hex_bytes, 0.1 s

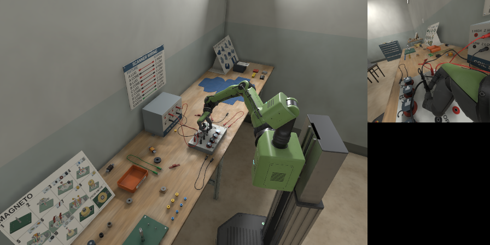R 143 996 1199, 30 71 -64, -90 -2 -44, 2, tips 18 34 107, 19 56 108, 7 45 63, -10 43 56. Base. Camera 1059, -1 61 79, 100 1 0

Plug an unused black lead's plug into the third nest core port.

7F880280C800800800FFF800800800800800800800800800800800800800800800
